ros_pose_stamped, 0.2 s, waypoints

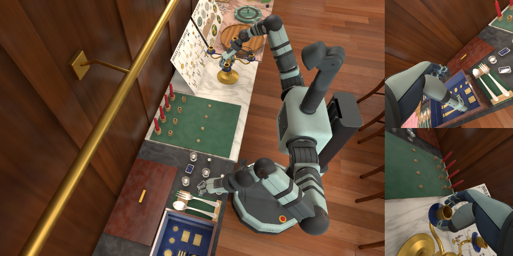R 390 -475 221, 0 0 -100, 90 44 0, 43, tips 13 12 104, 20 67 105, 6 67 105, -9 33 55. L 423 368 355, 0 0 -100, -100 0 0, 81, tips 13 10 103, 18 -89 104, 3 -89 105, -11 -90 102. Base. Camera 445 746 1344, 8 -55 -83, -99 -10 -2
right_pose: {position: {x: 0.3896, y: -0.4747, z: 0.2212}, orientation: {x: -0.530, y: -0.848, z: 0.001, w: 0.001}}
right_gripper: {position: 0.0427}
right_thumb: {thumb_x: 0.0129, thumb_y: 0.0116, thumb_z: 0.1042}
right_index: {index_x: 0.0204, index_y: 0.0669, index_z: 0.1054}
right_middle: {middle_x: 0.0057, middle_y: 0.0669, middle_z: 0.1055}
right_ring: {ring_x: -0.0087, ring_y: 0.0335, ring_z: 0.0553}
left_pose: {position: {x: 0.4228, y: 0.3677, z: 0.3554}, orientation: {x: -0.709, y: 0.705, z: 0.000, w: 0.002}}
left_gripper: {position: 0.0806}
left_thumb: {thumb_x: 0.0126, thumb_y: 0.0103, thumb_z: 0.1033}
left_index: {index_x: 0.0177, index_y: -0.0890, index_z: 0.1043}
left_middle: {middle_x: 0.0034, middle_y: -0.0895, middle_z: 0.1053}
left_ring: {ring_x: -0.0105, ring_y: -0.0901, ring_z: 0.1021}
base: {forward: 0.0000, left: 0.0000, turn_left: 0.000}

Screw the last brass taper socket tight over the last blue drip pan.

right_pose: {position: {x: 0.3896, y: -0.4747, z: 0.2192}, orientation: {x: -0.308, y: -0.951, z: 0.001, w: 0.002}}
right_thumb: {thumb_x: 0.0130, thumb_y: 0.0111, thumb_z: 0.1042}
right_index: {index_x: 0.0200, index_y: 0.0674, index_z: 0.1054}
right_middle: {middle_x: 0.0057, middle_y: 0.0668, middle_z: 0.1055}
right_ring: {ring_x: -0.0087, ring_y: 0.0335, ring_z: 0.0554}
left_pose: {position: {x: 0.4236, y: 0.3689, z: 0.3544}, orientation: {x: -0.707, y: 0.707, z: 0.001, w: 0.000}}
base: {forward: 0.0000, left: 0.0007, turn_left: 0.000}
